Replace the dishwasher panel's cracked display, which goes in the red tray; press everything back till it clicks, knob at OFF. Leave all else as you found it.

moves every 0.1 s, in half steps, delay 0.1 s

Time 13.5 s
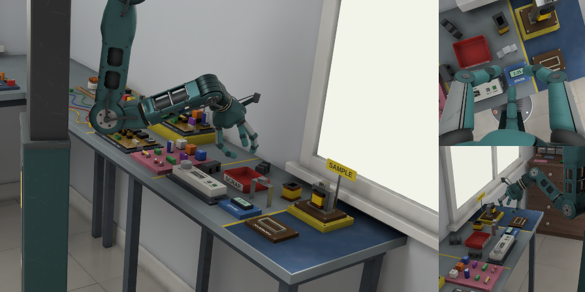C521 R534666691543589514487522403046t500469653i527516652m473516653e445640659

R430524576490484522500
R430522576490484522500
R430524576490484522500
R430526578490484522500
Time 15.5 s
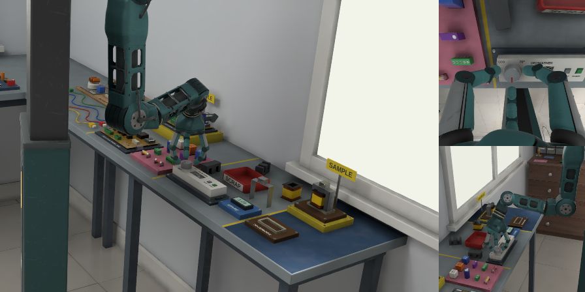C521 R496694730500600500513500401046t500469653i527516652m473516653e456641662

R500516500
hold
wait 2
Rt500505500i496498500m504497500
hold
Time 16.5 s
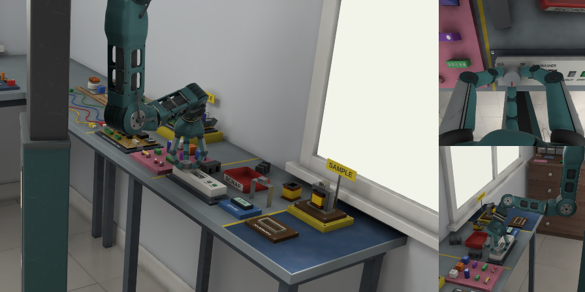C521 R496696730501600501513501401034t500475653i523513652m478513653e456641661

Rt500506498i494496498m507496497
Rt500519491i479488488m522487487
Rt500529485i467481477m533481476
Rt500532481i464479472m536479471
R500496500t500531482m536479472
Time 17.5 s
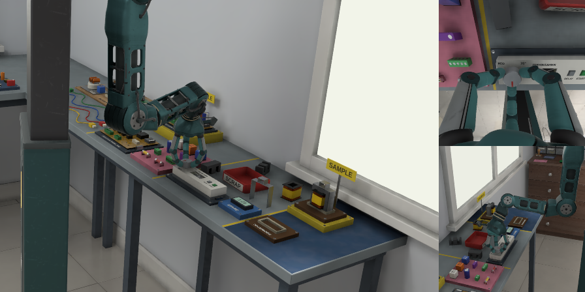C521 R495695730500600500513500401028t500477652i520512652m482511651e456641661

R500484500
R500480502
R500480500
hold
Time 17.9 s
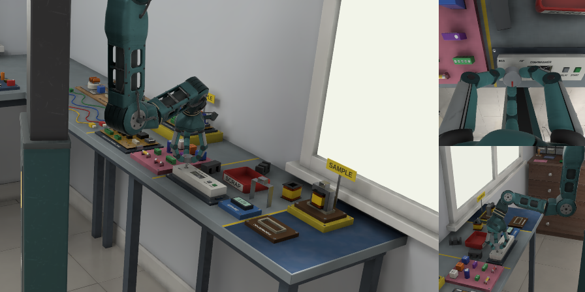C521 R496691730501600501513501401028t500477652i520512652m482510651e456641661

hold
hold
hold
R514498506500484500500
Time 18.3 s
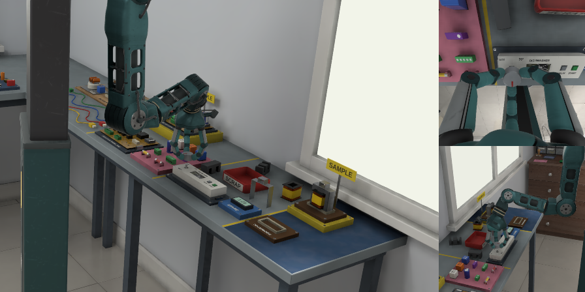C521 R496690730501600501513501401028t500477652i520512652m482510651e456641661

R526496510500468500500
R532498510500462502500
R532500510500462502500i464478473m534480474
R534500510500460500500i464478472
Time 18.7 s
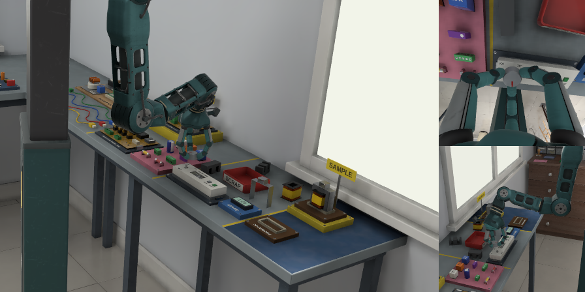C521 R501689732500600501533501406028t500477652i520512652m482510651e462640668

R532500510500460500500i464478472
R532502510500462500500i464478472
R532504510500462500500i464478472
R532508510500462500500i465478472
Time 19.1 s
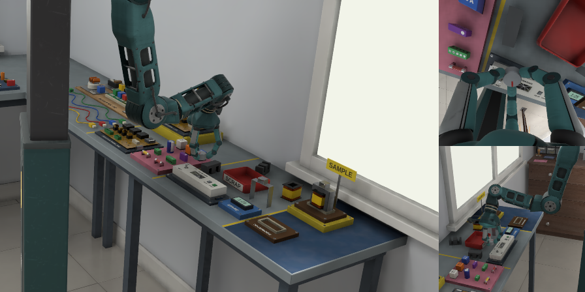C521 R506689734500600501556501417028t500477652i520512652m482510651e469638673

R530512510498460500500i465478472
R524520508498460500500i465477472
R518526506500462500500i465477472
R512530504500462500500i465477472
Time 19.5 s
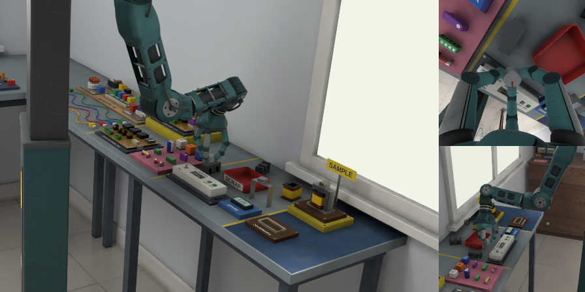C521 R513692736500600500577501436028t500477652i520512652m482510651e477635680

R508532502500464500500i465477472
R504540502500476500500i465477472
R500546500500490500500i465477472
R500548500i465477472
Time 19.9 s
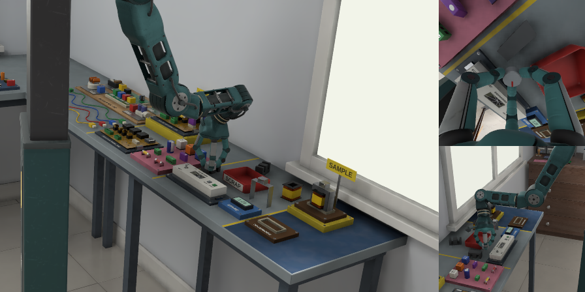C521 R514699736499600500590501456028t500477652i520512652m482510651e482632685

R500542500i465477472
R500526500i465477472
Ri465477472
Ri465477472
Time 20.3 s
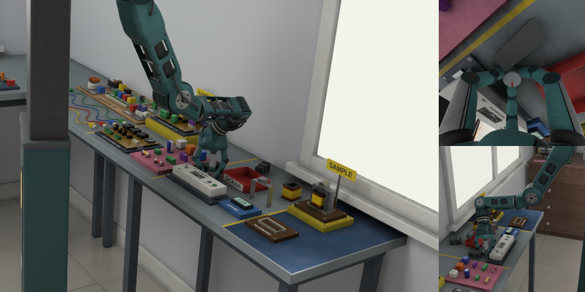C521 R514708736499600500590501457028t500477652i520512651m482511651e484631686

Ri465477472
R500502500500500500500t500523488i472481481m527484482
Rt500508497i490493496m510494496
R500500500t500499500i500500501m500500501
Rt500499500i501500500m499500500
R500500500t500499499i501501499m499500499
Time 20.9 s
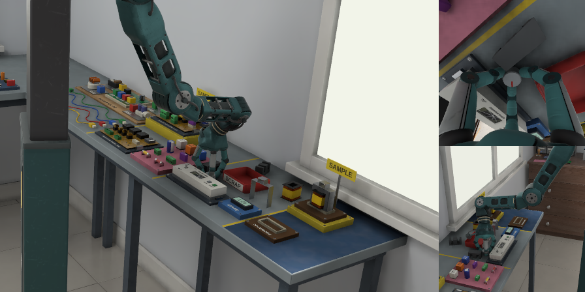C521 R514707736499600501590501457031t500476652i521512652m481511652e484631686

R500498500t500499499i501501499m499501499
R500494498t500495500i504503500m494503500
R498474498t500487500i510506500m487507500
R498456500t500484501i514508501m485509501
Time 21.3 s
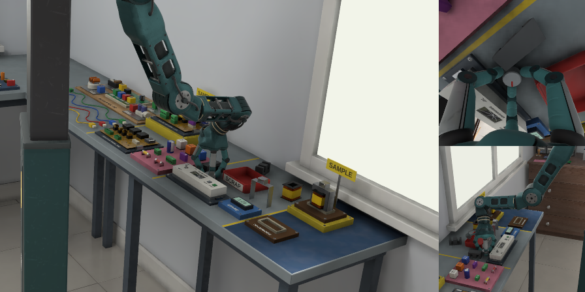C521 R514706736499600500590501457040t500471652i525514652m476514652e483632685

R500450500500508500500t500483500i516509500m484509500
R500456498500516500500t500483500i516509500m485509500
R498464492500526500500t500486500i513507500m487508500
R496470486498534500500
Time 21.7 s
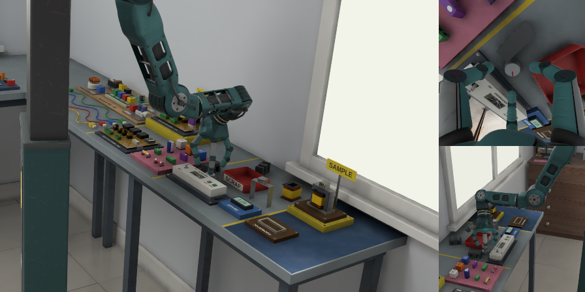C521 R514698736500600501588501452077t500452652i541523652m460523653e481633683

R492478480498538500500
R492484474500540500500
R490490470500540500500
R490492470500538500500
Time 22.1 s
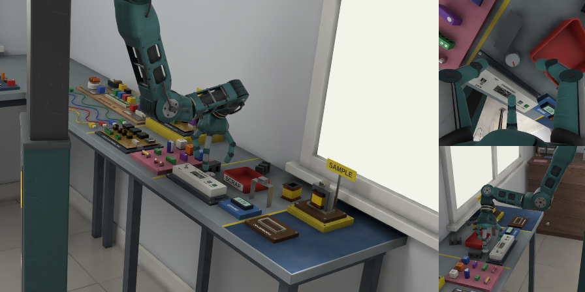C521 R513693732500600500573500431095t500444652i548528653m452528653e476636677

R490496470500538500500
R490500468500538500500
R490504468500538500500
R490506468500538500500
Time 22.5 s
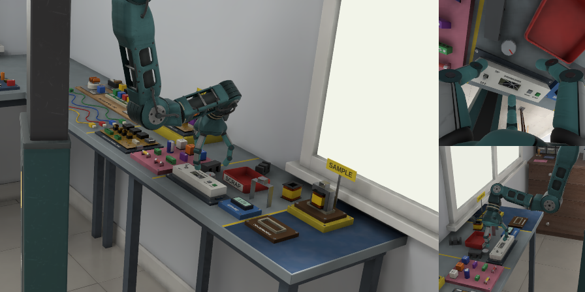C521 R511692726499600500550501414095t500444652i548528653m451528653e468639670

R490512470500540500500
R492518474498538500500
R494524482498532500500
R498530492500524498500
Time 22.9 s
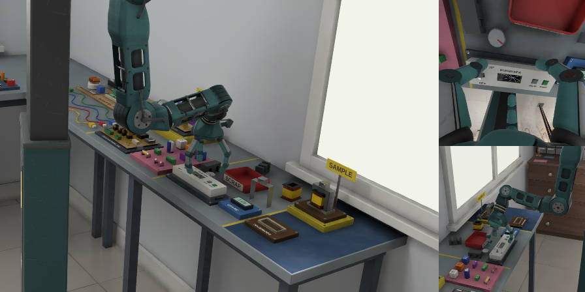C521 R509694720499600500524500403095t500444652i548528653m451528653e460640664

R498536498500514498500
R500536500
R500524498
hold
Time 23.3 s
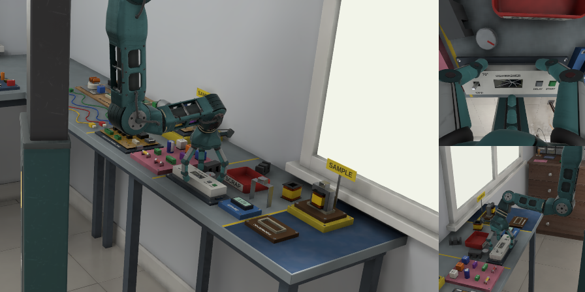C521 R509701718500600500513500401095t500444652i548528653m451528653e458641662

hold
hold
Rt500506500i496498500m504498500
hold
Rt500505500i496498500m504498500
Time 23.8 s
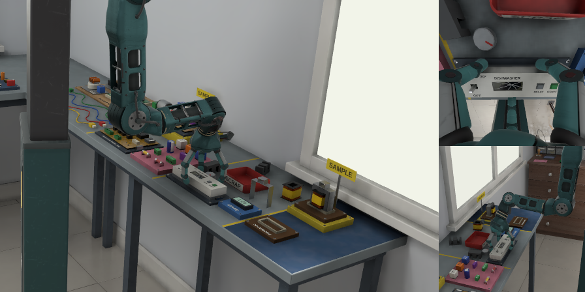C521 R509702718500600500513500401094t500445652i548528653m452528653e458641662

Rt500505500i496498500m504498500
Rt500505500i496498500m504498500
Rt500505500i496498500m504498500
Rt500499500i496497500m504497500
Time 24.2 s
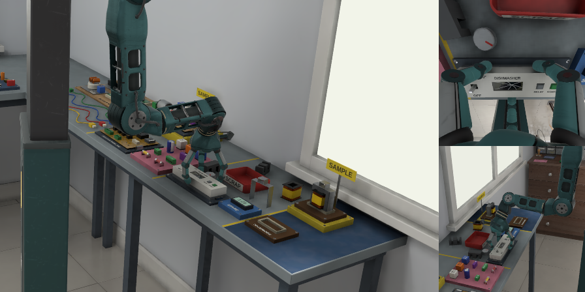C521 R509702718500600500513500401081t500452652i543525653m457525653e458641662

Ri496497500m500500499
Ri496497500
Ri496497500
hold
Ri495497499
Rm500500501
Ri495497500
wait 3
R498500500i495497499
Rt500506500i492496498m507496499
